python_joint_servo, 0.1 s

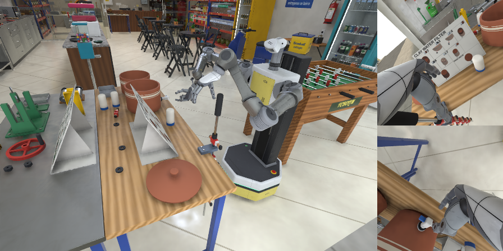R joints 73 86 -81 125 -145 51 81, 633 -340 850, 100 2 0, 0 0 -100, 25, tips 14 22 134, 17 80 135, 7 47 80, -11 43 72. L joints 75 41 -30 111 57 -116 61, 657 150 1055, 0 0 -100, -100 0 0, 104, tips 9 10 133, 25 -112 135, 6 -113 135, -11 -113 131. Torso joints 542. Base. Camera 1101 976 1481, -34 -77 -54, -92 38 4
right.servo_j([1.275, 1.497, -1.414, 2.182, -2.522, 0.891, 1.418])
right.gripper.move(0.025)
right.move_thumb(0.014, 0.022, 0.134)
right.move_index(0.017, 0.080, 0.135)
right.move_middle(0.007, 0.047, 0.080)
right.move_ring(-0.011, 0.043, 0.072)
left.servo_j([1.305, 0.724, -0.529, 1.941, 0.992, -2.022, 1.073])
left.gripper.move(0.104)
left.move_thumb(0.009, 0.010, 0.133)
left.move_index(0.025, -0.112, 0.135)
left.move_middle(0.006, -0.113, 0.135)
left.move_ring(-0.011, -0.113, 0.131)
torso.move(0.542)
base.move(0.000, 0.000, 0.000)

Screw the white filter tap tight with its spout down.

right.servo_j([1.276, 1.487, -1.413, 2.162, -2.516, 0.884, 1.408])
right.move_index(0.016, 0.080, 0.135)
right.move_middle(0.006, 0.047, 0.080)
left.servo_j([1.305, 0.723, -0.529, 1.940, 0.991, -2.021, 1.073])
